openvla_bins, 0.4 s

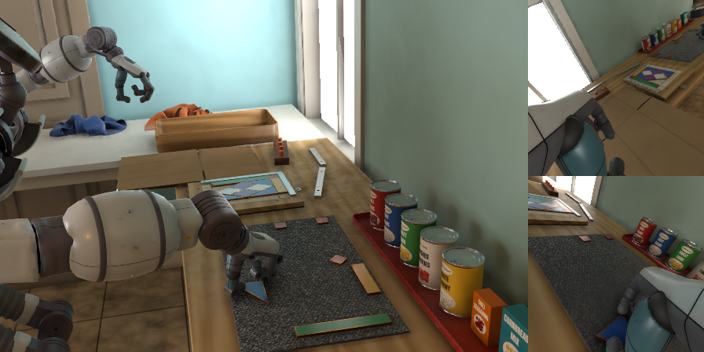R -22 232 1183, -5 88 48, 79 -27 56, 25, tips 24 27 134, 25 89 135, 9 56 79. L -442 -251 1929, 3 98 19, -98 0 18, 19, tips 25 -31 133, 25 -86 135, 9 -54 93. Camera 641, -6 -93 -35

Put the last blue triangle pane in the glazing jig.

124 99 132 127 118 124 21 128 128 128 128 128 128 128 128 128 128 128 128 128 128 128 40 128 128 128 128 128 128 128 128 128
